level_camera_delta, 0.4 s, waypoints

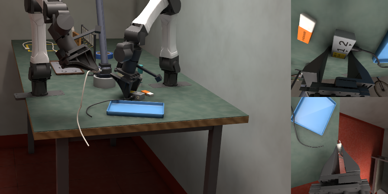R -158 368 1510, 57 79 -21, 47 -53 -70, 13. L -39 538 1782, -27 96 13, -43 0 -90, 58. Camera 1352, 1 29 96, 100 -4 0

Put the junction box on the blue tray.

R500499500500500500490 L495494503477501454500
